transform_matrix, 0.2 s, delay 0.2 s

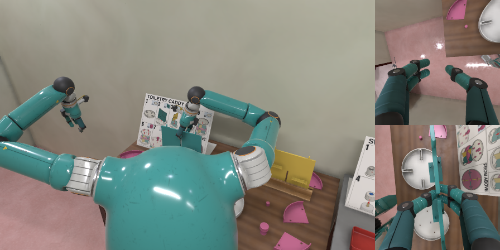R 440 -32 1017, 18 29 -94, 85 -52 0, 0, tips 0 -7 144, 12 8 146, -12 9 146. L 429 407 1099, 33 12 -94, -62 -72 -31, 30, tips 0 24 146, 12 -23 147, -12 -23 147. Base. Camera -600 -54 1753, 84 -1 -55, -3 -100 -3
right matrix: 0.492 0.853 0.175 0.440 0.801 -0.522 0.292 -0.032 0.340 -0.003 -0.940 1.017; gripper: 0.000; thumb: 0.000 -0.007 0.144; index: 0.012 0.008 0.146; middle: -0.012 0.009 0.146
left matrix: 0.710 -0.623 0.327 0.429 -0.685 -0.718 0.119 0.407 0.161 -0.309 -0.937 1.099; gripper: 0.030; thumb: 0.000 0.024 0.146; index: 0.012 -0.023 0.147; middle: -0.012 -0.023 0.147
base: 0.000 0.000 0.000

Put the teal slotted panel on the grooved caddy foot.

right matrix: 0.491 0.853 0.177 0.424 0.800 -0.522 0.296 0.069 0.345 -0.004 -0.939 1.005; thumb: 0.000 0.018 0.128; index: 0.012 -0.012 0.135; middle: -0.012 -0.012 0.135
left matrix: 0.710 -0.624 0.327 0.429 -0.685 -0.719 0.117 0.407 0.162 -0.308 -0.938 1.099
